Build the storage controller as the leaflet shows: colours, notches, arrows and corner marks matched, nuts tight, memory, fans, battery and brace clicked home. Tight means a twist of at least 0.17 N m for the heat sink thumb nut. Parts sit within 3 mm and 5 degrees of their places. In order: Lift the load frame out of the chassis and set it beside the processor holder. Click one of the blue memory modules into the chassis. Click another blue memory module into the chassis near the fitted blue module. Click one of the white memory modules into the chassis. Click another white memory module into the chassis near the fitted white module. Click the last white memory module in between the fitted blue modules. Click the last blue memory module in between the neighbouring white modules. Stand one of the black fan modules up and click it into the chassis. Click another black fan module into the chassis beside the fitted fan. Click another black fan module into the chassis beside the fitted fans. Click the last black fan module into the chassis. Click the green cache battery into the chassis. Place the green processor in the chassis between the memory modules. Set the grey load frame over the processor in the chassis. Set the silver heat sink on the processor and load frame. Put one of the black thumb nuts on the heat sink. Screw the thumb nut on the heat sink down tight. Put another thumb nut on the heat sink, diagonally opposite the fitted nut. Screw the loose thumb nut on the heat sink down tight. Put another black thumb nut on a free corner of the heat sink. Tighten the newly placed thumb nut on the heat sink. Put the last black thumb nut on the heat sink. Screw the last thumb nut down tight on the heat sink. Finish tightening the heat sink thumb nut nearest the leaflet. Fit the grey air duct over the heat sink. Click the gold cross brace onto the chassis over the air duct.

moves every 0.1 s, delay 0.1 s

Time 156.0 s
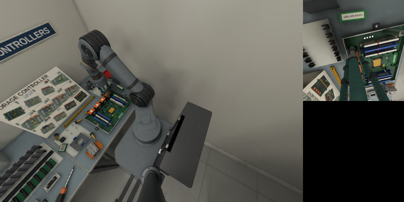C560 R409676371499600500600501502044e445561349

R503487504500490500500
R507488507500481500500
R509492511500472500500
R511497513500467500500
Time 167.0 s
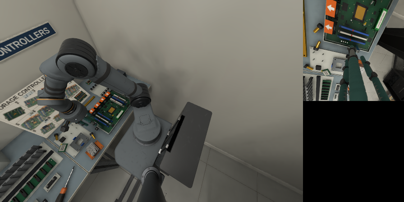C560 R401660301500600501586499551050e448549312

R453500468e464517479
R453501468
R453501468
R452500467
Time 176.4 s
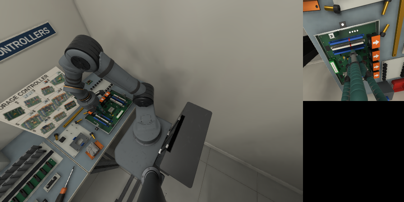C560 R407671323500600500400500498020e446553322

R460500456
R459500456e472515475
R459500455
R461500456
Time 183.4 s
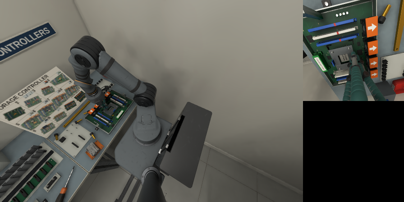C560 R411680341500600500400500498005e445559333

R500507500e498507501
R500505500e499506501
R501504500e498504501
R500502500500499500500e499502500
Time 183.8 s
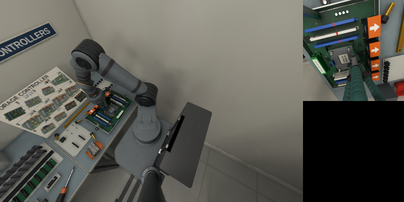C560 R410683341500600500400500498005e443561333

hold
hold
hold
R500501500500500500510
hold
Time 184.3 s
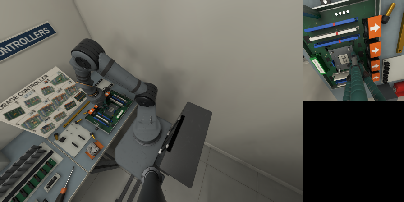C560 R410682340500600500400500497005e444561333

hold
hold
hold
hold
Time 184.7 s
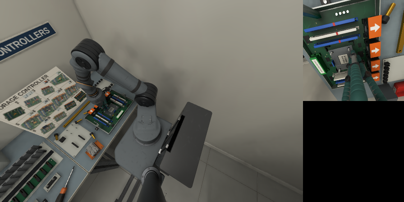C560 R410682341500600500400500497016e444561333

R500494500
R500485500500501500500
R500473498500502500500
R500465493500504500540
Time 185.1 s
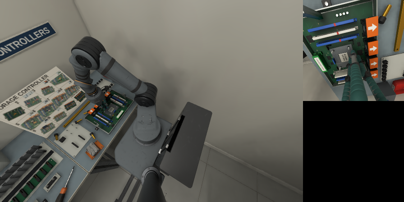C560 R411676340500600500400500499016e447557332

R499464483500510500540
R498469471500518499540
R496480457501528499540
R495492446501535499540
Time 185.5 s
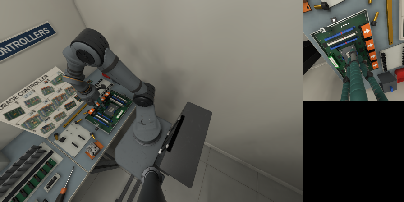C560 R409663328500600501403500526036e453549324

R496499441500537499538
R496500441500538500500
R496500442500539500500
R496500442500539500500
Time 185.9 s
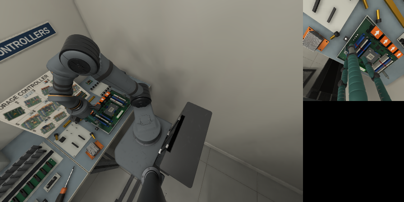C560 R407662302500600501433499574072e449548312

R495500442500538500500e493506472
R495500441500538501500
R496503443499537501500
R496508448499535501500
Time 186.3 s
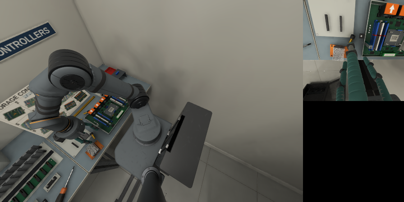C560 R405663277500600501484499599074e445552298

R497520463499525500500
R498529480499514500500
R499527492
R499518499499502501500
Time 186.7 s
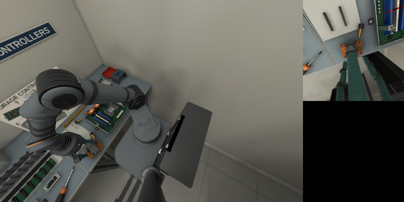C560 R405673265501600501510499600074e439558289

R500509501
R500503501
hold
hold
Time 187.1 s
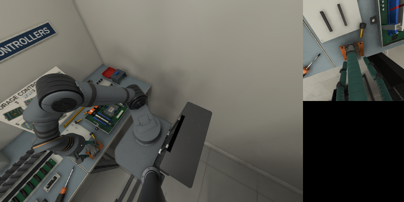C560 R405675265500600501510499599074e438559289

hold
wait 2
R500506500
R500511499
R499513499500500501500
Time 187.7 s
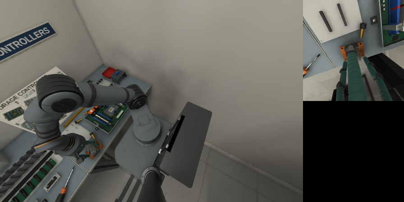C560 R405677266500600500510499599074e438560289

R499512499
R500508500
hold
hold
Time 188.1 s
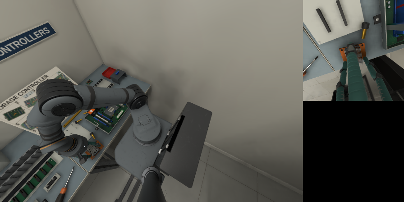C560 R404681265499600500510500599074e436563287

R500500500500500500479
hold
hold
hold
hold
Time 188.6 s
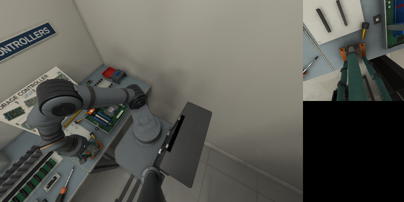C560 R404681265499600500510500599062e436563287

hold
hold
hold
hold
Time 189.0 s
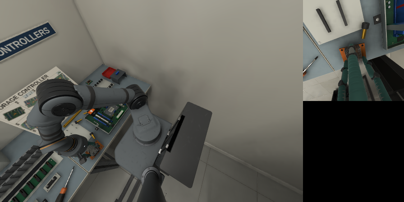C560 R404681265499600500510500599061e436563287

hold
R500493500
R500484500
R500471502
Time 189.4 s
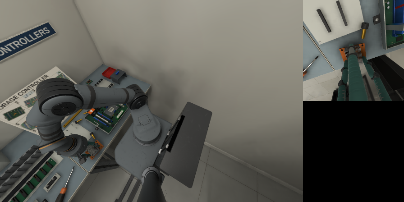C560 R405678265499600500510500599061e438561288

R502460505
R503457512500499500500
R505461522500499500500
R507470537500499500500
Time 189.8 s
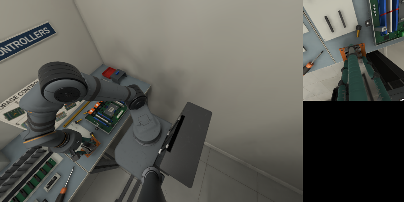C560 R406661271499600500509500600061e445551296

R510479550500498499500
R512489557500497499500
R512496560500497499500
R512499560500497499500
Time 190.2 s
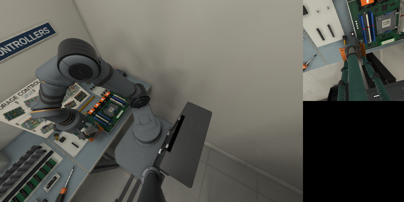C560 R410656295499600500505500600061e455546310

R512499560
R511499560501498500500e517501526
R512500560501497500500
R512504557500497500500
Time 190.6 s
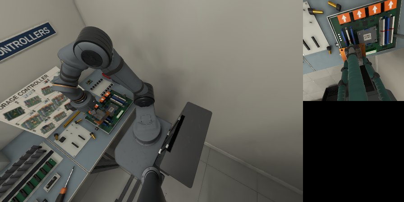C560 R415656318500600500502500600061e460545319

R510510551500498500500
R506522534501498500500
R503532517
R501528505
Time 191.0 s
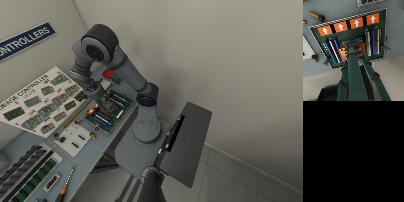C560 R419665337500600500498500600061e459549329

R500518500
R500508499
hold
hold
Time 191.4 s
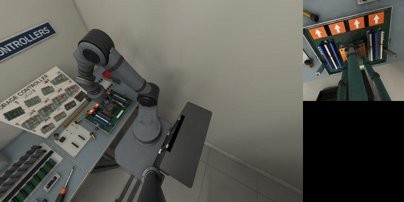C560 R419671338500600500498500600061e456552330

hold
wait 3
R500502500
R500505500501500500500
R501507501
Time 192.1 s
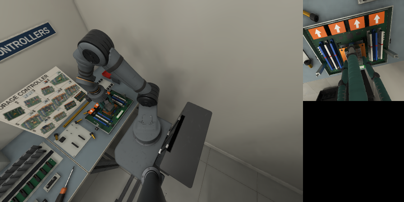C560 R419672338500600500498500600061e456552330

R500507500
R500507500
R500506500
R501505500
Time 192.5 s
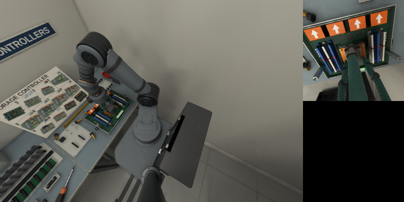C560 R419676338500600501498499600061e453554330

R500504500
hold
hold
hold
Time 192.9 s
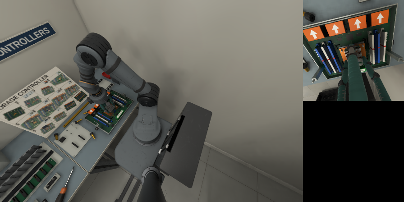C560 R419676338500600501498499600061e453555331

R500504500500500500510
R500504500500500500509
hold
hold
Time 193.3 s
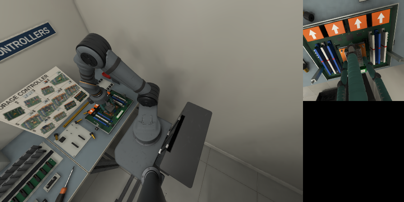C560 R419677338500600501498499600070e452555331

hold
hold
R500500500
hold
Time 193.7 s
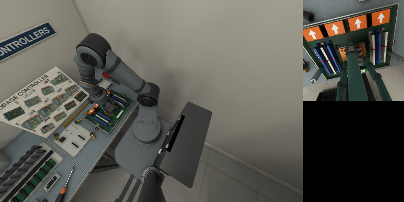C560 R419677338500600501498499600070e452555331

hold
R500493500
R499486500500500500468
R495477497501499499500
R487472494503498497500
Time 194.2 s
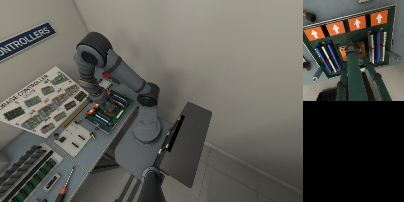C560 R419674338499600501498499600070e454553330

R471480487505497494500
R456493480508495491500
R449499476509494489500
R447500475510494489500
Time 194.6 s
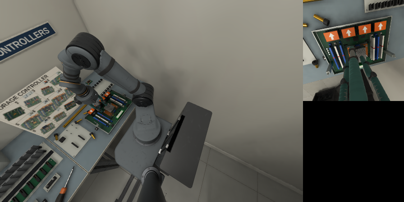C560 R407666333507599508493493599042e445553324

R448500475510494490500
R449500475509494490500
R448501475508494490500
R448501476508494490500
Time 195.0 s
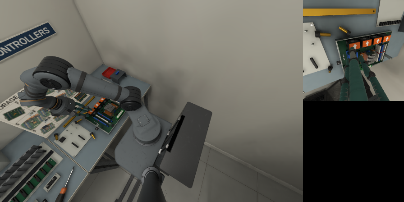C560 R384665322522595522482482597038e417565310

R455501479508495491500
R463502482507495492500
R467506484505496493500
R474518488504497495500
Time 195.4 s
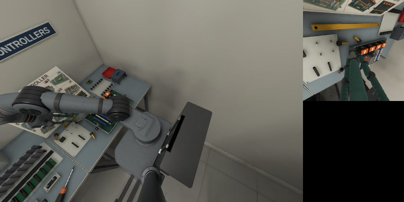C560 R365666313534588534472475593038e395582294

R482528492503497497500
R492525497502498499500
R497517500
R499508501
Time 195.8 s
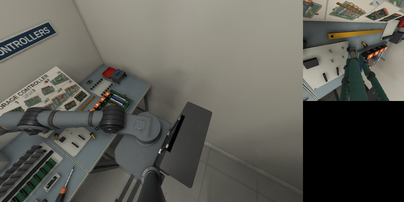C560 R357676309539584538467474591038e386602284

hold
R499500500500500500500
hold
R500500500
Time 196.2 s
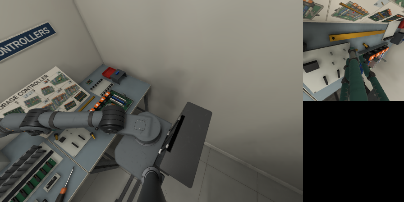C560 R356677309538584539467473591038e385602284

hold
hold
R502505503
R505511506500499500500
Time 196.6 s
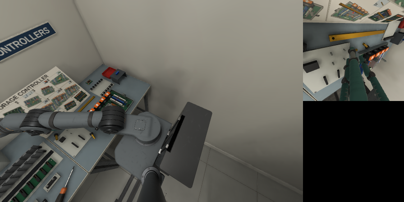C560 R356677309538584539467473591038e386602284

R506513508500498500500
R505511507
R503507503e503502506
R501502501500500501480
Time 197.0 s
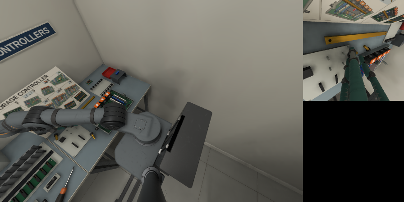C560 R359682312538584540465473590038e386601287

hold
R500501500
hold
hold
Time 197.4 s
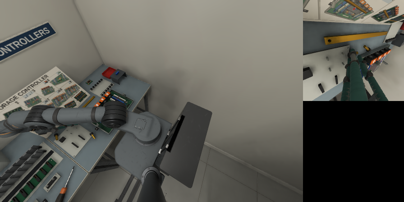C560 R359683312537584540466473590025e387602288

hold
R500494500
R500485500
R502472502498499500500
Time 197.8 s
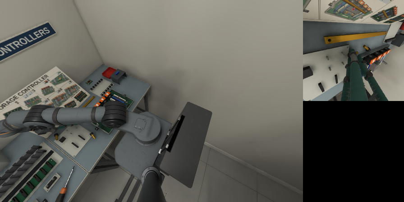C560 R359680312537584540465473590024e388599288

R506463503495498499500
R515462507488495498500
R523466512481490498500
R532477518472486499500
